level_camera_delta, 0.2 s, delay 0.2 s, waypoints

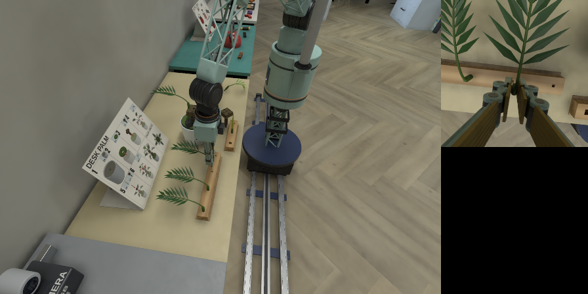R -32 749 638, 2 100 -1, 18 1 98, 11. Base. Camera 1583, 1 72 69, 100 -2 0

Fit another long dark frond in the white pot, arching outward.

R490440530501525500489 B500500500
